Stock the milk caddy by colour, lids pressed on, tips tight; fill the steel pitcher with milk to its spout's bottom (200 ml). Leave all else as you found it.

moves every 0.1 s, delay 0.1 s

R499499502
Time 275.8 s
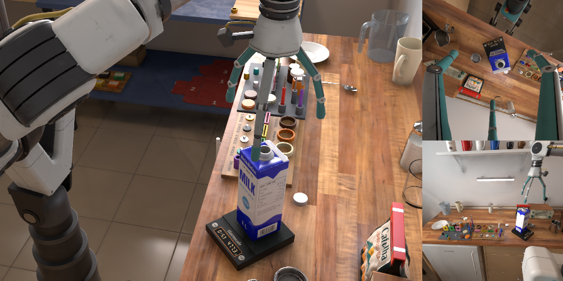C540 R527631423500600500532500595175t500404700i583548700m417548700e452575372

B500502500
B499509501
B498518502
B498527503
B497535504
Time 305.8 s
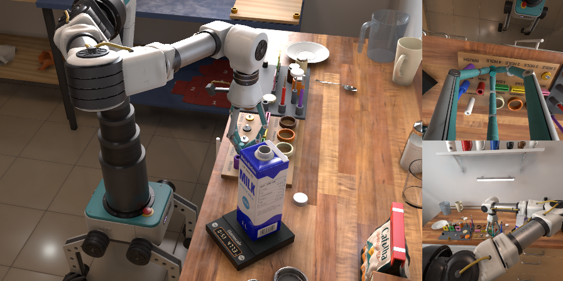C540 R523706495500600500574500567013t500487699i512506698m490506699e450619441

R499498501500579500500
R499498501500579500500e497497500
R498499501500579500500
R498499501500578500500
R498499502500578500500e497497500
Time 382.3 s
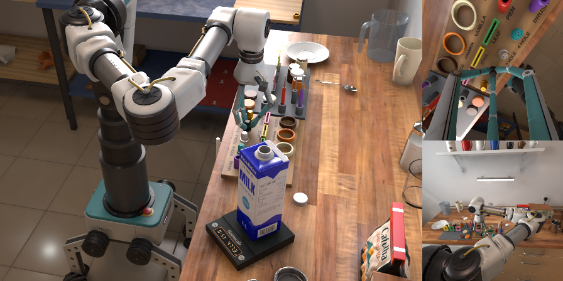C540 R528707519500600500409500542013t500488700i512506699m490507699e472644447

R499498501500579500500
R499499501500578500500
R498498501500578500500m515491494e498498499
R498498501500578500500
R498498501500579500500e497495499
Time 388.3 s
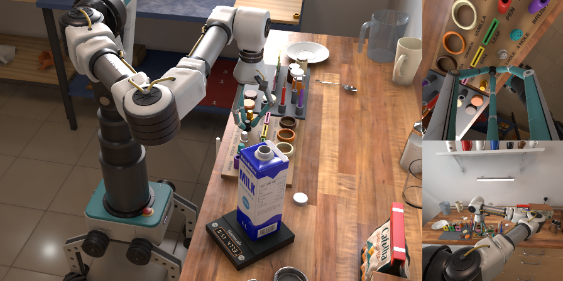C540 R528706519500600500403500525017t500485700i513508699m488508699e473644447

R499499501500562500500t500499500i496498500m504497500
R499499501499571500500t500502500i499500500m501499500
R500499501499574500500t500509498i493496497m508495497
R500499501500576500500t500515495i485492493m515489493e498497499
R500499501500576500500t500518493i479488490m521485489
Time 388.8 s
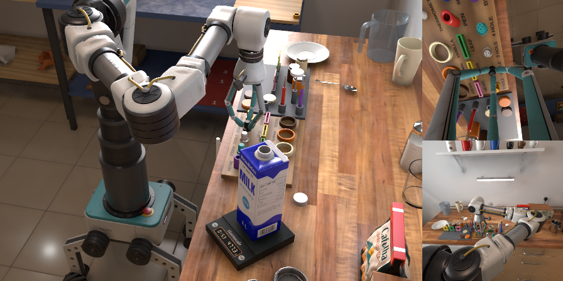C540 R528706519500600500461500592013t500487700i511506699m490509700e473643447

R499499501500576500500m520485490
R499498501500576500500t500516494i480489491m519484490
R499498501500577500500e497496499
R499498501500577500500i480490491m518484491
R499498501500577500500
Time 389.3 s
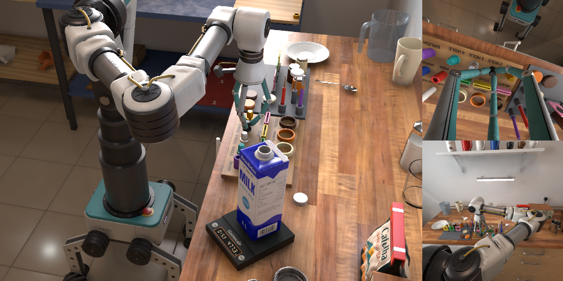C540 R528706519500600500560500580012t500488699i511506699m491509699e472642447

R499498501500576500500
R499498501500576500500e498497499
R499498501499576500500
R499498501500577500500
R499498501500577500500i479491491m518483490
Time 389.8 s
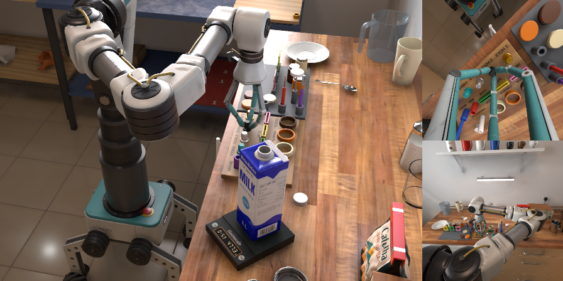C540 R528706519500600500599500488012t500488699i511506699m491509699e472641447

R499498501500577500500e497498498
R499498501500576500500
R499498501500576500500
R498498501500576500500e497495499
R498498501500573500500
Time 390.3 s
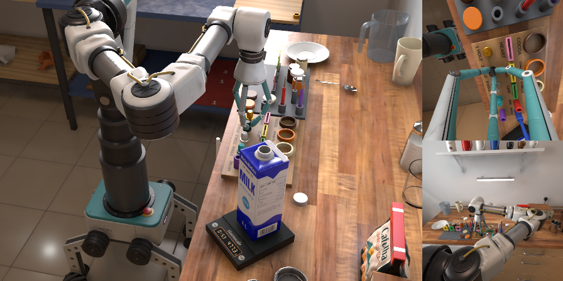C540 R528706519500600500539500408012t500487699i510507699m491509699e472640447

R498498501500554500500
hold
hold
hold
hold
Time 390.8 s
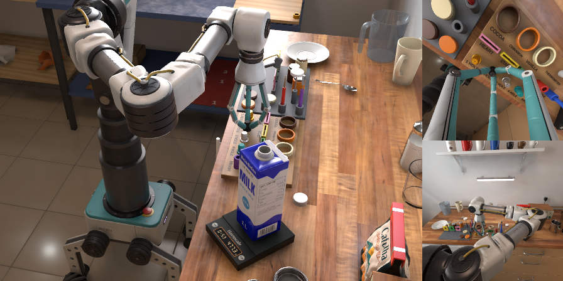C540 R528706519500600500493500400012t500487699i510507699m491508699e472639447

hold
R499498502500498500500t500508497i490495496m509491496
R499498502500496500500t500501500i500500501m500500501
R499497502500494500500t500499500i501501500m499500500
R498497502499490500500t500498500i501501500m499501500
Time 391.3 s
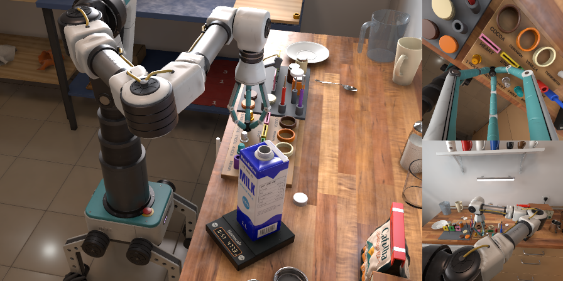C540 R528706519500600500496500400015t500486699i512507700m489510700e472639447

R499498501499476500500t500498500i501501499m499500499
R499499501500461500500t500498499i502501499m498501499
R499500502500445500500t500498500m497501500
R499500501500436500500i502501500m497501500e498502499
R499500501500430500500t500499500m497500500
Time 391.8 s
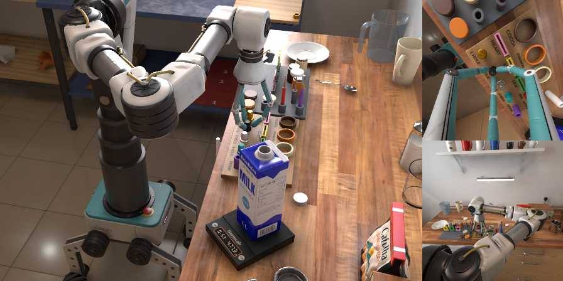C540 R528706519500600500547500412021t500483699i514509699m487511699e472640447

R499499501500428500500t500499500i502501501
R499499501500427500500m498499500
R499499501500427500500
R500498502500427500500e498503498
R500498502500427500500
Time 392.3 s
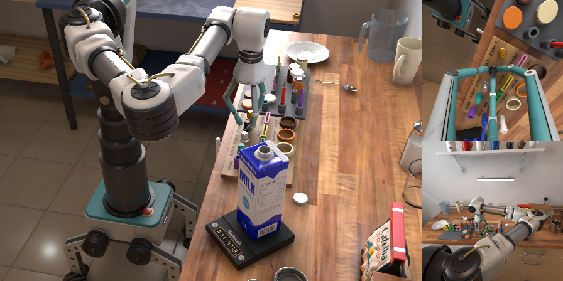C540 R528706519500600500600500491024t500482699i516510699m484510699e472641447

R499499502500427500500
R499499501500427500500e498502499
R499499501500427500500
R499499501500427500500
R499499501500427500500
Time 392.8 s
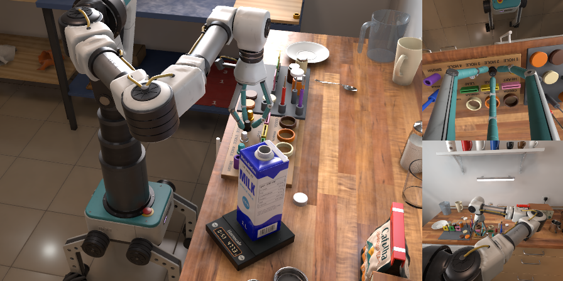C540 R528706519500600500561500579024t500482699i516510700m484510699e472642447

R499499501500427499500e498501500
R500498501500427499500
R499498501500427499500
R499499502499427500500
R499499501499427500500
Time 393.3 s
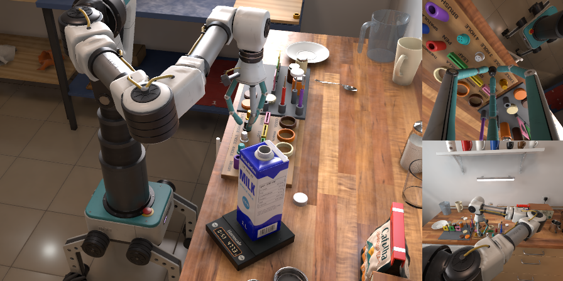C540 R528706519500600500467500594024t500482699i516510700m484510699e472643447

R500499502499427500500e499502499
R500499501500430500500
R499499501500449500500
R499499501500471500500
R499499501500488500500
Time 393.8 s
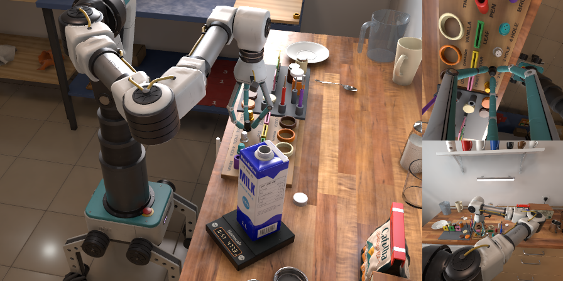C540 R528706519500600500408500540024t500482699i516510700m484510699e473644447

hold
hold
hold
hold
R499499501500502500500t500504500i496497500m503498500
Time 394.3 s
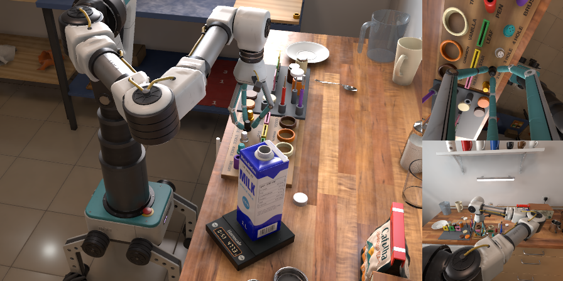C540 R528706519500600500407500537024t500482699i516510700m484510699e473644447

R499499501500507500500
R499499501500526500500t500504500i496497500m503498500
R499498502500546500500t500504500i496497500m503498500
R499498502500564500500t500499500i495497500m503498500e497497498
R499499502499573500500i499500500m499500500
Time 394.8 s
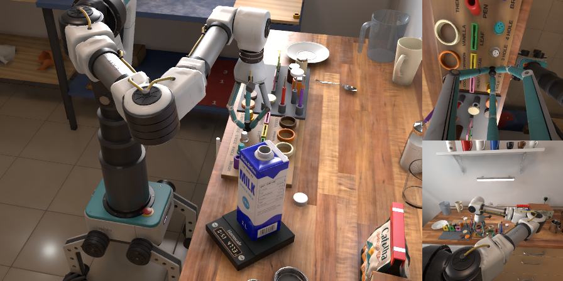C540 R528706519500600500429499570015t500485700i512506700m488508699e472644447

R499499501499577500500t500506498i491497497m506496498
R500499501500579500500t500513496i484492493m514491494
R500499501500579500500t500518494i478489490m521487491e497497498
R500499501500579500500t500516494
R500498501500579500500m519487491
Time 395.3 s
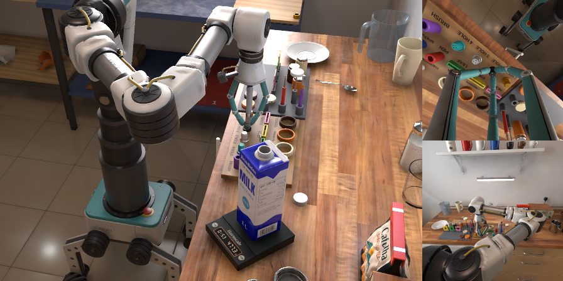C540 R528706519500600500527500596012t500488698i511505699m489508699e472642447

R500498501500580500500t500514495i478489490
R499498501500580500500i478490490e497495499
R499498501500577500500
R499498501499565500500
R499498501499552500500
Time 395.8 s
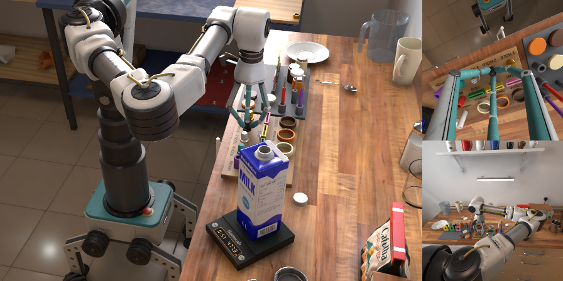C540 R528706519500600500597500524012t500488698i511505699m490508699e472641447

R499498501500541500500
R499498501500535500500
R499498501500533500500
R499498501500533500500t500512496i480493492m516487493
R499498501500533500500t500514495i477492490m518486491
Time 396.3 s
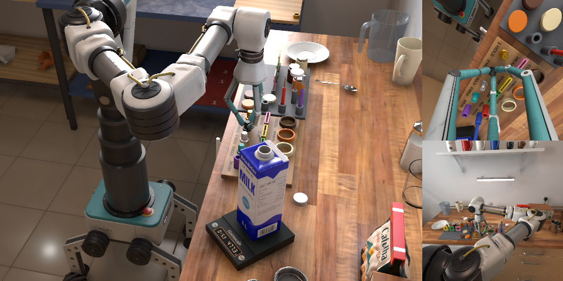C540 R528706519500600500596500473012t500488698i511505699m489508699e472641447

R499498501500533500500i477491490
R499498501499533500500t500513495i479492491m516487492e497498497
R499498501499533500500t500514495i478491490m518486491
R499498501499533500500i477492490
R499498501500532500500
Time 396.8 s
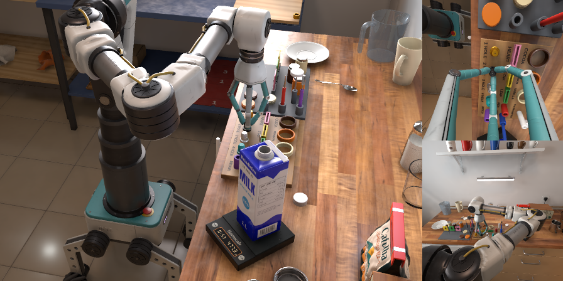C540 R528706519500600500575500433012t500488698i511504699m490509699e473641447

R499498501500532500500i477494491m517485492
R499498501500532500500
R499498501500526500500i476496491m515482492e496498497
R499498501500520499500
R499498501500515499500i475497491m513480492
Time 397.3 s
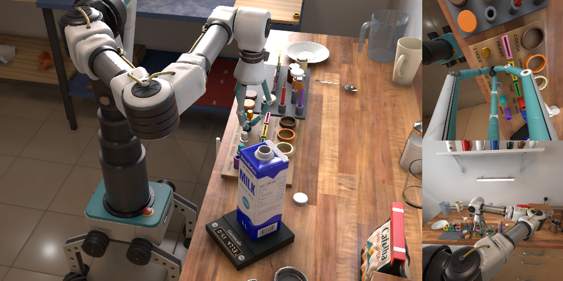C540 R528706519500600500544500410012t500488698i512503699m492510699e472640447

R498498501500512500500
R499498501500511500500i474498490
R499499501500497500500m512479492
hold
hold
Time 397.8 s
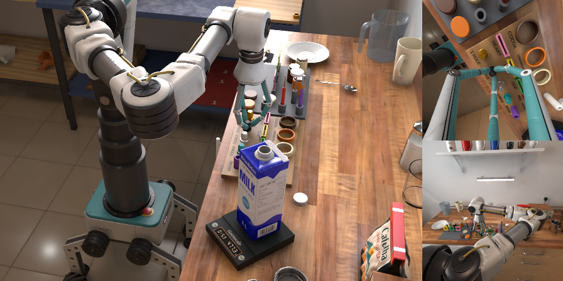C540 R528706519500600500538500407012t500488698i511504699m491509699e472640447

Rt501514495i474499491m513479492
hold
R499498501500497500500t500507498i487498496m507490496
R499498501500492500500t500499500i500499500m501500500
R499498501500490500500i501500500m499500500
